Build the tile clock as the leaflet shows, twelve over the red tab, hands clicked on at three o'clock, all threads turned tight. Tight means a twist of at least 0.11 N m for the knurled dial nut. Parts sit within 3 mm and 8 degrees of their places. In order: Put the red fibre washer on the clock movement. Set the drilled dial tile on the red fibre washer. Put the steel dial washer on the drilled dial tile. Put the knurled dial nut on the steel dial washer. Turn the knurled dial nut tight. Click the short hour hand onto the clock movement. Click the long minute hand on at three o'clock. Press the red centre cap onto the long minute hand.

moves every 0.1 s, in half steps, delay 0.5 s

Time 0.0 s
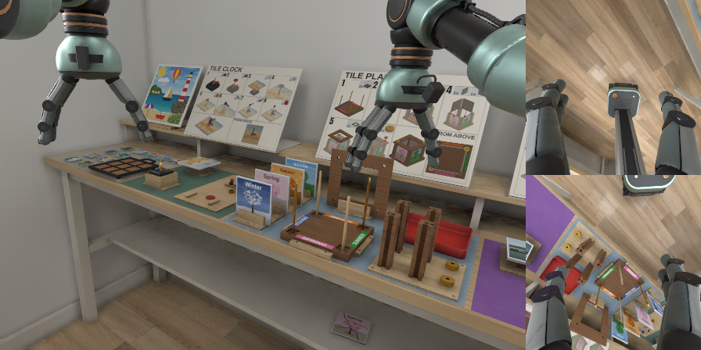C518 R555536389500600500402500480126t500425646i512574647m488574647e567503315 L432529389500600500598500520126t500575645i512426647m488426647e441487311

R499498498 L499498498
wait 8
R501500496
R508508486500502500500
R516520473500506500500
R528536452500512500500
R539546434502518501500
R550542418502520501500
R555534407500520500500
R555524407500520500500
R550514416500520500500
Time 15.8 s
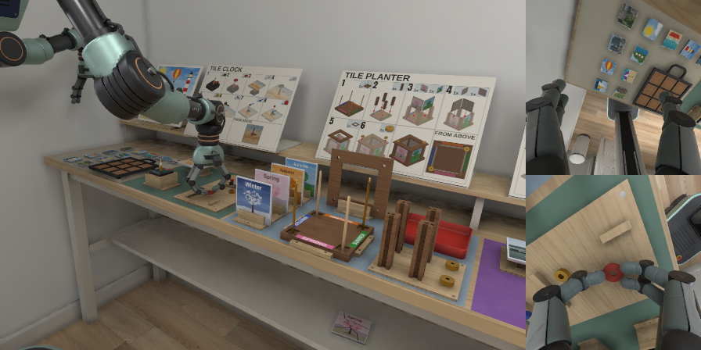C518 R461590489499600500413500450018t500481630i512516630m488516630e437512415 L335540591500600500596500473126t500575645i512426647m488426647e307497518

R412470556
R423480547
R437490539
R460500524
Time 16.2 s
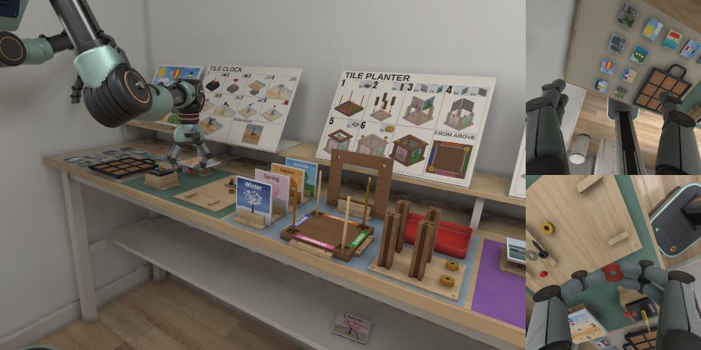C518 R444578500500600501413500450018t500481630i512516630m488516631e427519421 L335540591500600500596500473126t500575645i512426647m488426647e307497518

R475506514
R488506505
R496504499
hold
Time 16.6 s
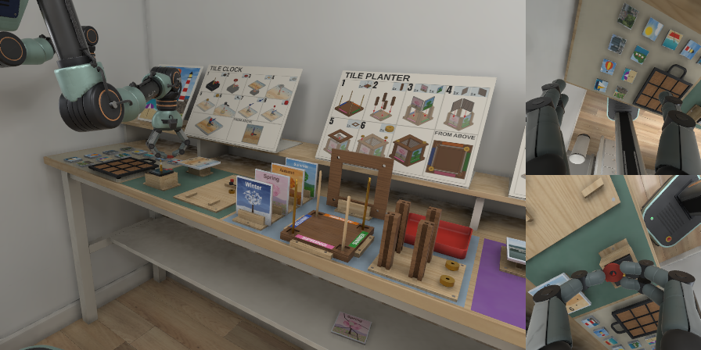C518 R426572512499600500413500450018t500481630i512516630m488516631e407525435 L335540591500600500596500473126t500575645i512426647m488426647e307498518

R501500498
hold
hold
hold
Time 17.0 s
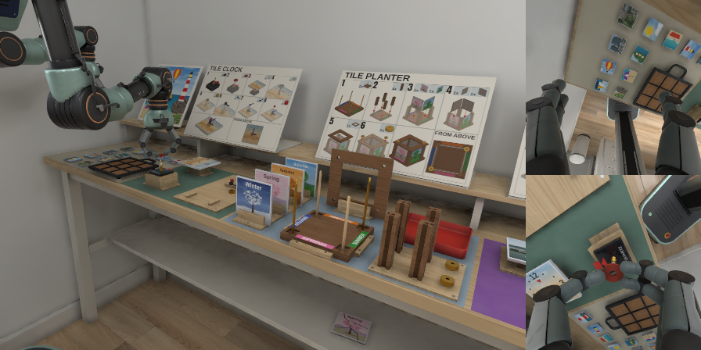C518 R420572516500600500413500450018t500481630i512516630m488516631e400526439 L335540591500600500596500473126t500575645i512426647m488426647e307498518

hold
hold
R501498496
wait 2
R498498499
hold
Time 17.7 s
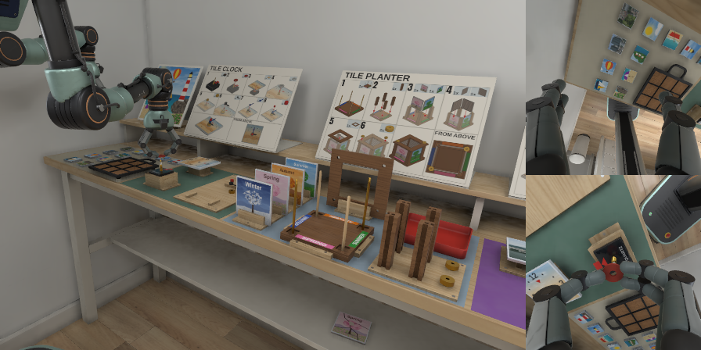C518 R420573516499600500413500450018t500481630i512516630m488516631e400526439 L335540591500600500596500473126t500575645i512426647m488426647e307498518

R496500499
R495500496501500498500
R495504496
R498506499
R498508499
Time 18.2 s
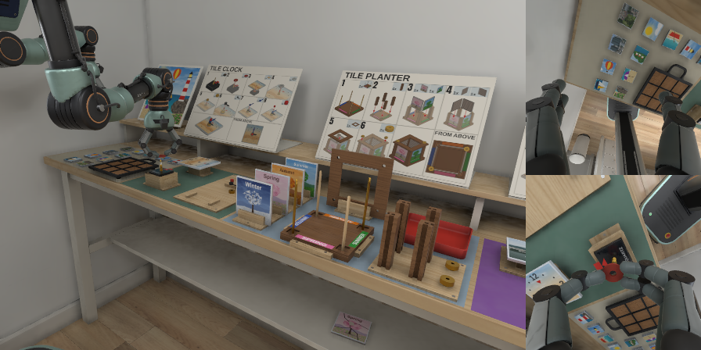C518 R421573516500600500413500450018t500481630i512516630m488516631e400526439 L335540591500600500596500473126t500575645i512426647m488426647e307498518

R500510500
R499510498
R499510498
R499510498
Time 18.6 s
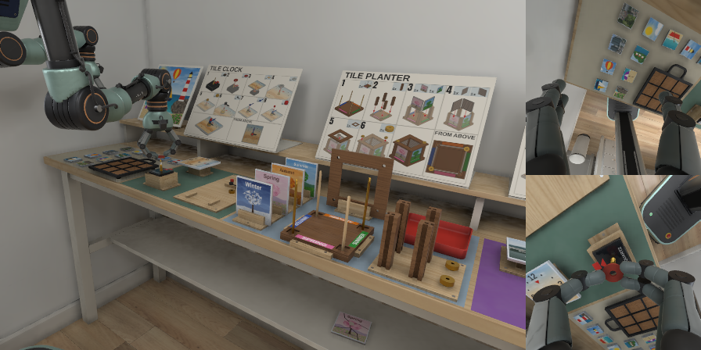C518 R420574516500600500413500450018t500481630i512516630m488516631e399526439 L335540591500600500596500473126t500575645i512426647m488426647e307498518

R499510498
R499510498
R499510498
R500508500
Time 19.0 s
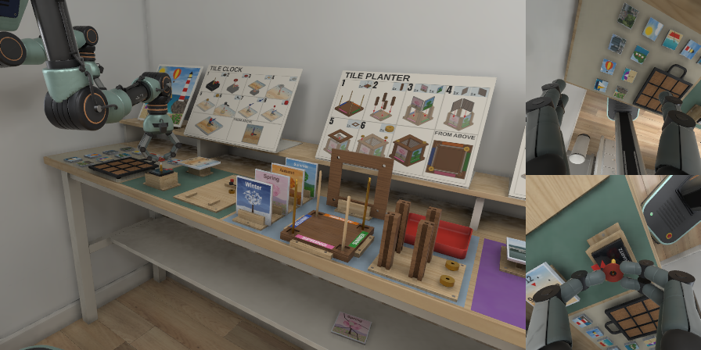C518 R420576516500600500413500450018t500481630i512516630m488516631e399526439 L335540591500600500596500473126t500575645i512426647m488426647e307498518

R500510500
R498510499
R499510498
R499508498
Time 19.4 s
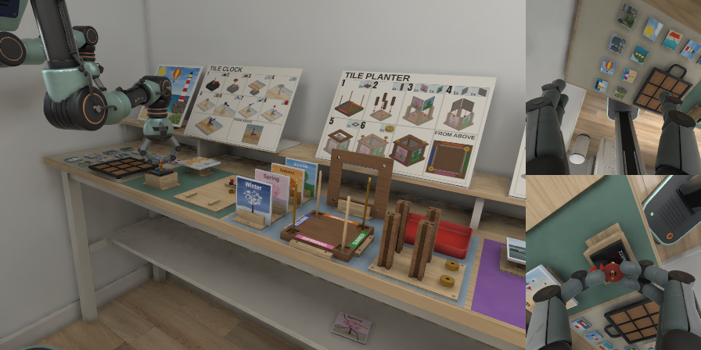C518 R420579516500600500413500450018t500481630i512516630m488516631e399526439 L335540591500600500596500473126t500575645i512426647m488426647e307498518

R499508498
R499510498
R499510498
R501508498
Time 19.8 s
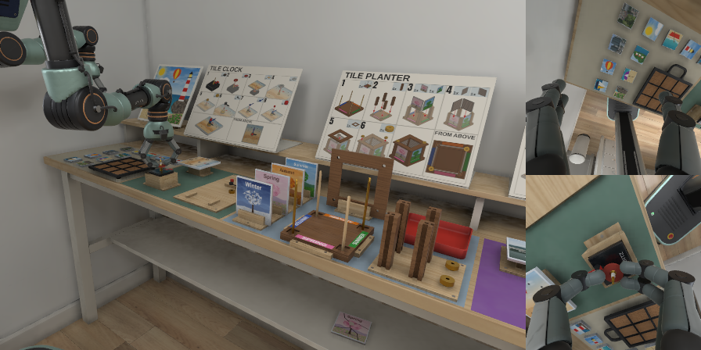C518 R420581516500600500413500450018t500481630i512516630m488516631e399526439 L335540591500600500596500473126t500575645i512426647m488426647e307498518

R500504500
R498502499
R499500498
hold
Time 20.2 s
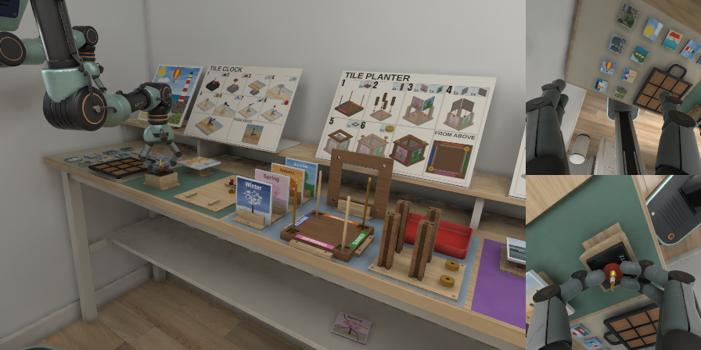C518 R420584516500600500413500450018t500481630i512516630m488516631e398526438 L335540591500600500596500473126t500575645i512426647m488426647e307498518

hold
hold
R499498498t500503498i500498499m500498499
Rt500500501i500499500m500499500
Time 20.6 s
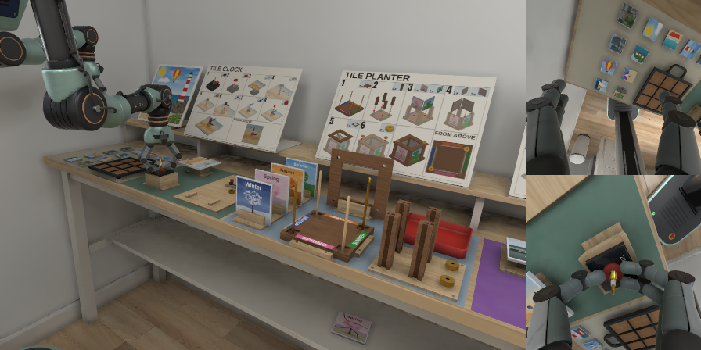C518 R420585516500600501413501450018t500481629i512516630m488516631e398526439 L335540591500600500596500473126t500575645i512426647m488426647e307498518

Rt500498500i500502500m500502500
R498496499t500497500i500503500m500503500
R498486499t500495500i500505500m500505500
R500476500t500495500i500507500m500507500
R501470498
R499472498
R499480498
hold
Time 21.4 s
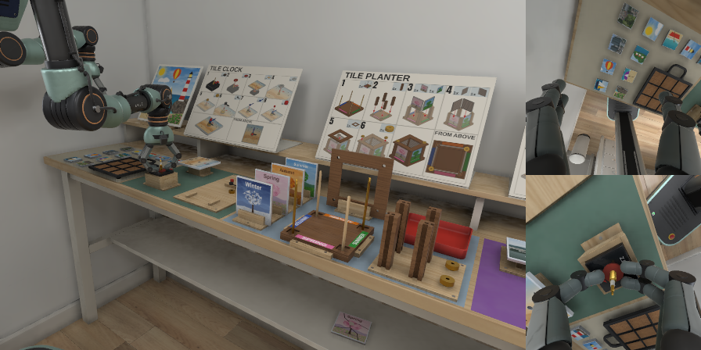C518 R420585516500600500413500450021t500479630i512517630m488518631e398526438 L335540591500600500596500473126t500575645i512426647m488426647e307498518

hold
hold
R503488505t500493500i500507500m500507500
R510478515t500489506i500516511m500516511
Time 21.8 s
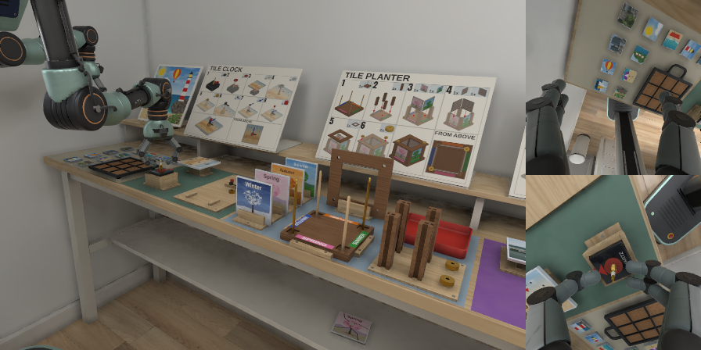C518 R420579516500600501413501450032t500475630i512524631m488524631e399526438 L335540591500600500596500473126t500575645i512426647m488426647e307498518

R527476537500506500500t500482514i500523516m500523516
R543482560500516500500t500475514i500526513m500526513
R558488581500540500500t500473509i500521506m500521506
R563498588500564500500t500475503i500523501m500522501
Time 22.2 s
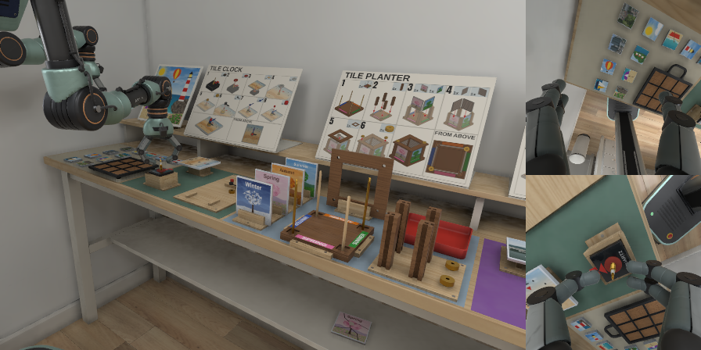C518 R420578516500600500413500450033t500474630i512524631m488525631e399526438 L335540591500600500596500473126t500575645i512426647m488426647e307498518

R564504591500580500500t500482500i500516500
R558508583502586501500
R546512565502588499500
R536514550502586499500
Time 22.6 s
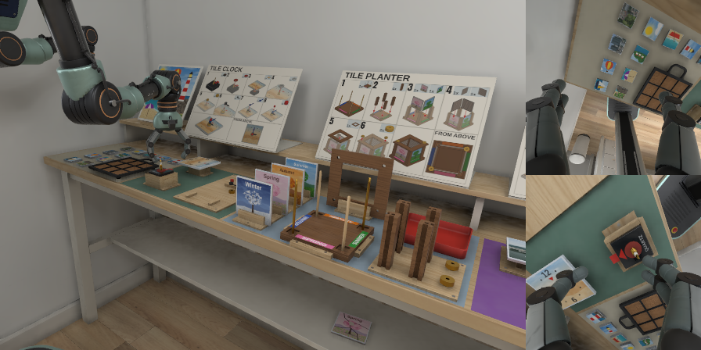C518 R427574526500600500409500458084t500451644i512552646m488552646e404524447 L335540591500600500596500473126t500575645i512426647m488426647e307498518

R521516531502568499500m500501500
R510514515502546501500
R503510505500526500500
R500504500
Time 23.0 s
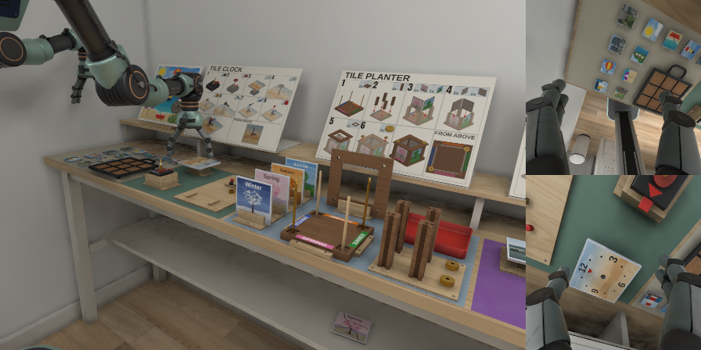C518 R440576544500600500401500515125t500429645i512571646m488570647e414516466 L335540591500600500596500473126t500575645i512426647m488426647e307498518

hold
hold
hold
hold
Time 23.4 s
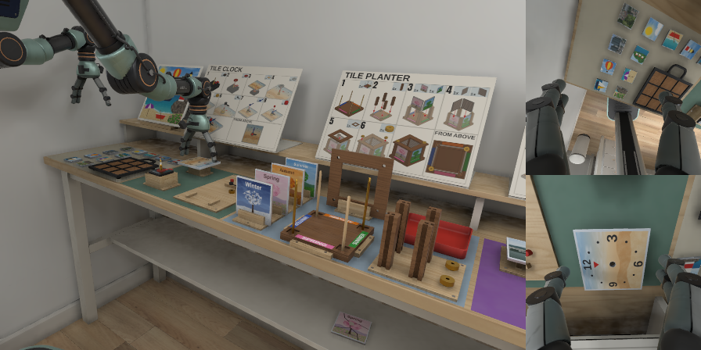C518 R445580551500600500418500557126t500428645i512571646m488571646e417509476 L335540591500600500596500473126t500575645i512426647m488426647e307498518

hold
R499500496
R499502496
R499506496
R499508498
R499508498
R499508498
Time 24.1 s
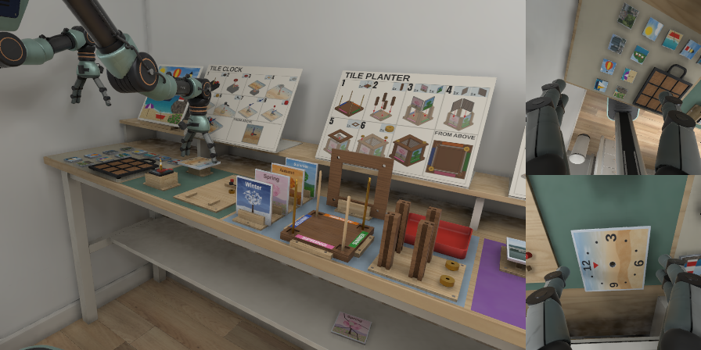C518 R445581551500600500418500557126t500428645i512571646m488571646e417508477 L335540591500600500596500473126t500575645i512426647m488426647e307498518

R499508498
R499508498
R498506499
R497504497
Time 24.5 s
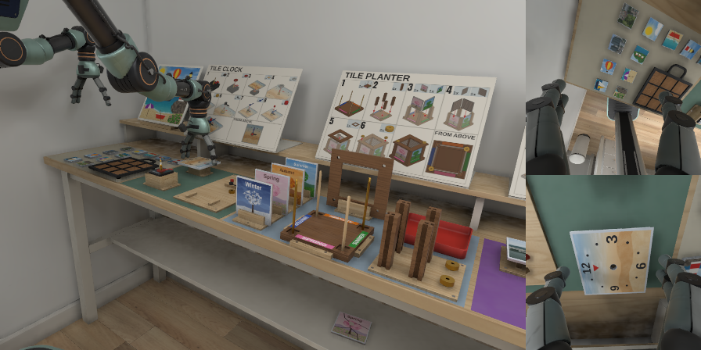C518 R445583550500600500418500557126t500428645i512571646m488571646e417508477 L335540591500600500596500473126t500575645i512426647m488426647e307498518

hold
R499498498
hold
hold
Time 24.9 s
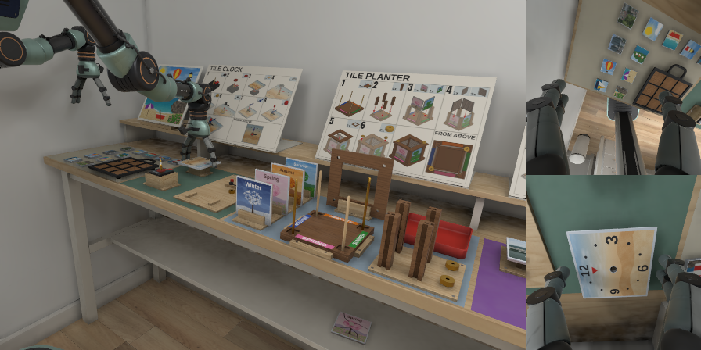C518 R445585550500600500418500557126t500428645i512571646m488571646e417508477 L335540591500600500596500473126t500575645i512426647m488426647e307498518

Rt500503500i500497500m500497500
Rt500512500i500489500m500489500
Rt500512500i500488500m500488500
Rt500510500i500488500m500488500
Rt500503500i500488500m500488500
Rt500500502i500497501m500497501
Rt500509503i500495501m500495501
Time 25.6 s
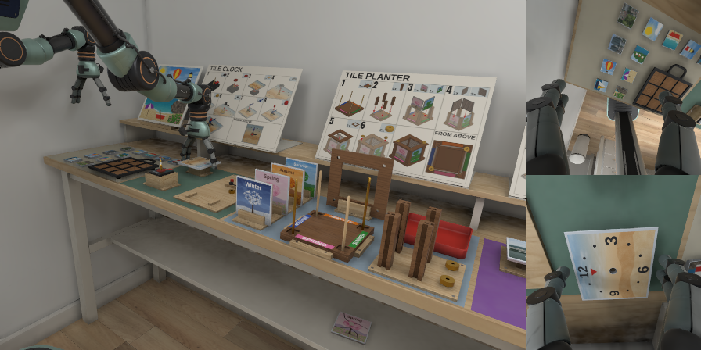C518 R445585550500600500418500557124t500429645i512570647m488570647e417507478 L335540591500600500596500473126t500575645i512426647m488426647e307498518

Rt500519504i500491502m500492502
hold
R497488495t500520501i500486501m500486501
R494476492502498501500i500485501m500485501
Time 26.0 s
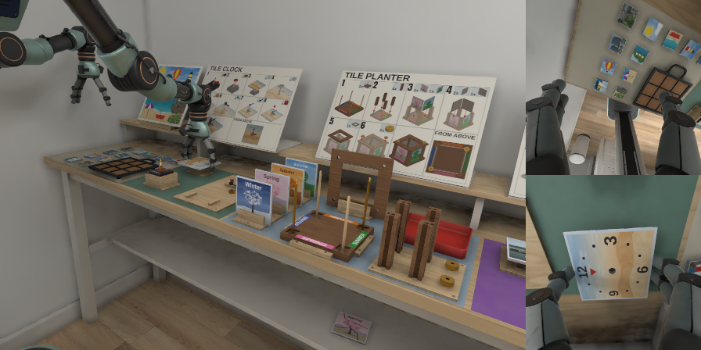C518 R445585550500600500418500557104t500437645i512558646m488558646e417507478 L335540591500600500596500473126t500575645i512426647m488426647e307498518

R485460479502490501500i500484501
R473446461500478500500t500518501
R460442443500454500500
R451446430500430500500
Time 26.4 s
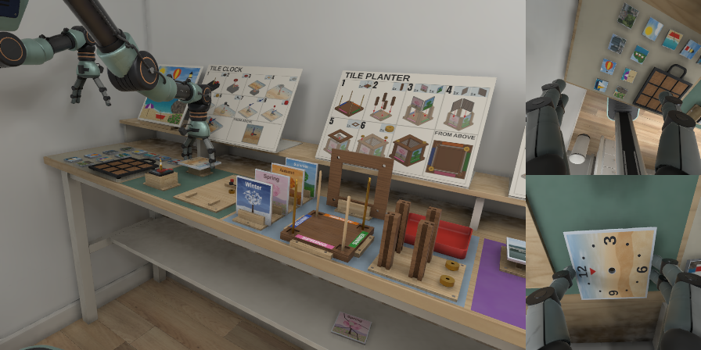C518 R445585550500600500418500557103t500438647i512558647m488558647e417507478 L335540591500600500596500473126t500575645i512426647m488426647e307498518

R447454423498414499500
R444462420498406499500
R444474420498402499500
R448484425500402500500
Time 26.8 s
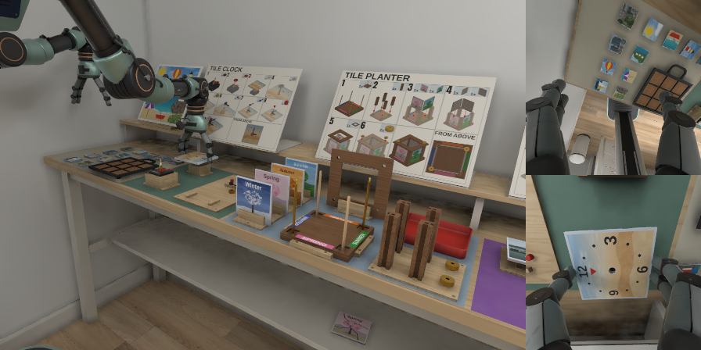C518 R442578546500600501414500551103t500438646i512558647m488558647e415513470 L335540591500600500596500473126t500575645i512426647m488426647e307498518

R456496436500406500500
R463506448498410499500
R476514466498428499500
R486516484498452499500
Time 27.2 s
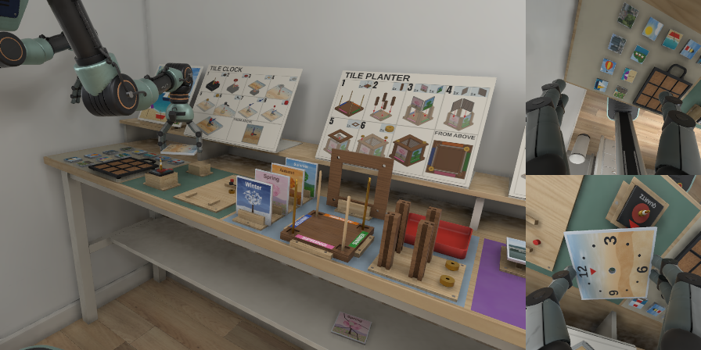C518 R431568531500600501400500495103t500438646i512558647m488558647e409522454 L335540591500600500596500473126t500575645i512426647m488426647e307498518

R495512495500476500500
R499506498500492500500
hold
R499498498500500500500
